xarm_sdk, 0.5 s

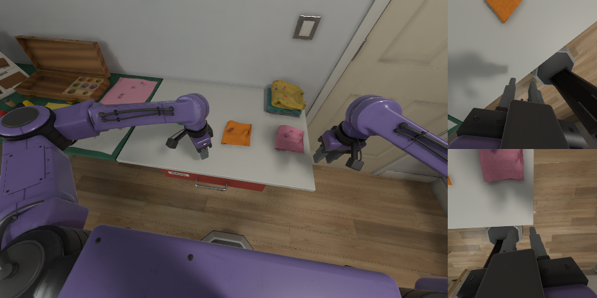R 436 -273 961, 4 0 -100, 12 -99 0, 30. L 427 137 916, -2 -3 -100, -79 -61 3, 29. Base. Head 9 57. Camera 119 10 1439, 53 8 -84, 15 -99 0
right.set_servo_cartesian([436.1, -273.4, 961.0, -180.0, -2.0, 6.9])
right.set_gripper_position(275)
left.set_servo_cartesian([426.9, 137.5, 915.5, 178.2, -0.4, -52.3])
left.set_gripper_position(264)
base.move(0.0, 0.0, 0.0)
head.move(8.6, 57.3)

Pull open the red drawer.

right.set_servo_cartesian([490.1, -240.8, 946.9, -180.1, -0.6, 3.0])
left.set_servo_cartesian([356.7, 117.9, 876.1, 188.3, -1.0, -72.9])
left.set_gripper_position(269)
